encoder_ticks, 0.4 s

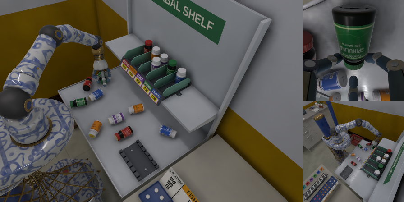R joints -49 74 -23 61 12 65 79, 509 276 773, -10 -33 -94, 68 -71 17, 53, tips 0 -33 147, 28 16 147, -33 19 147. Torso joints 568. Base. Camera 142 -658 1728, 42 50 -76, 81 -59 5
1496,2890,1783,2737,2189,2787,2945,53,0,-33,147,28,16,147,-33,19,147,568,0,0,2048

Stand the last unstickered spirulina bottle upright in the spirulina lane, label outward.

1496,2889,1783,2737,2189,2787,2945,34,0,-25,147,23,13,146,-32,19,147,569,0,0,2048
